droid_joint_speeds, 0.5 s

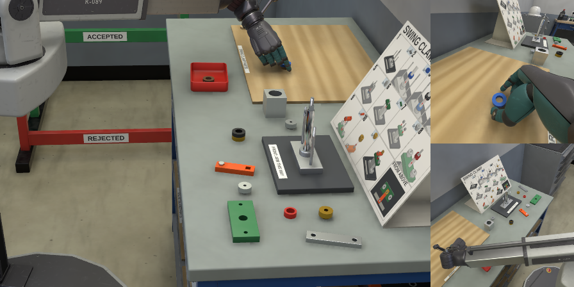R joints -46 79 233 -49 -80 142, 679 425 885, 52 13 -84, 24 -97 0, 22, tips 15 19 121, 16 76 123, 7 36 86, -8 31 78, -18 32 70. Torso joints 686. Camera 589 -1377 1661, -5 86 -50, 100 7 3

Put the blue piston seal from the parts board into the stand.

[0.00, 0.00, 0.000, 0.00, 0.00, 0.00, 1.00, 0.000, 0.015, -0.001, 0.000, -0.017, -0.002, 0.000, 0.000, 0.000, 0.000, 0.000, 0.000, 0.000, 0.000, 0.000, 0.000]
